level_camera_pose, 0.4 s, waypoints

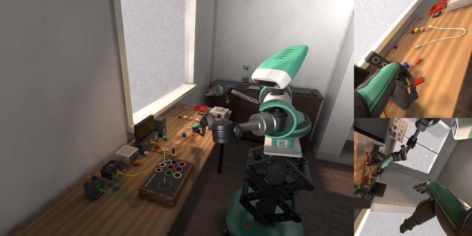R 251 452 1452, -98 14 -11, 6 -35 -94, 96, tips 15 -12 123, 21 106 124, 4 106 125, -13 107 122, -28 104 102. L 161 677 1196, 3 100 5, 51 3 -86, 0, tips 18 -37 105, 19 -54 107, 6 -43 68, -10 -40 61, -21 -40 55. Base. Camera 746, 0 41 91, 100 0 0
R563613613402514489506465406096t500500500i500500500m500500500r500500500l500500500 L540669549503600505551503414000t500500500i500500500m500500500r500500500l500500500 B500500500

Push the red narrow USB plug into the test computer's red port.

L524642544497599516568513428000t500497499i500502499m500500496r500500497l500500498
